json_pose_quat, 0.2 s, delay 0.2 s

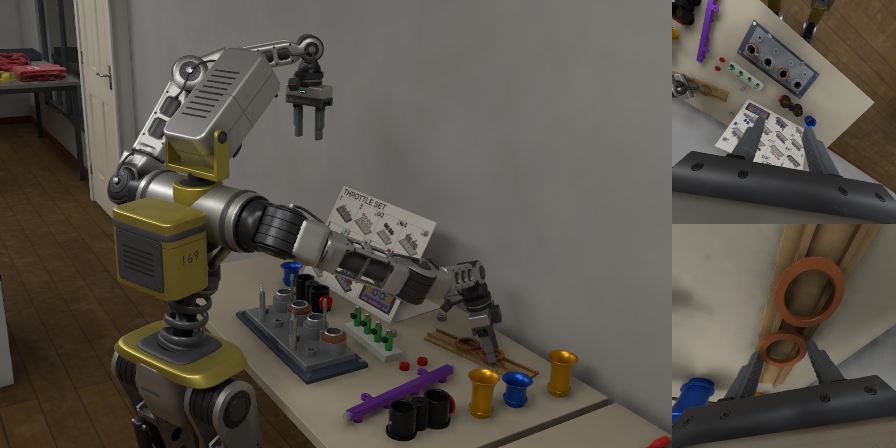R 562 -463 30, 13 -32 -94, 93 37 0, 61. L 442 25 522, 0 0 -100, 0 100 0, 52. Base. Camera -1027 -1138 931, 76 56 -33, 60 -80 2
{"right": {"position": [0.562, -0.463, 0.030], "rotation": [0.144, 0.554, 0.814, -0.096], "gripper": 0.061}, "left": {"position": [0.442, 0.025, 0.522], "rotation": [0.000, 0.000, 1.000, 0.000], "gripper": 0.052}, "base": [0.000, 0.000, 0.000]}

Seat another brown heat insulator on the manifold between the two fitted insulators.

{"right": {"position": [0.556, -0.448, 0.055], "rotation": [0.143, 0.541, 0.824, -0.090], "gripper": 0.051}, "left": {"position": [0.449, 0.030, 0.490], "rotation": [0.000, -0.053, 0.999, -0.004]}}
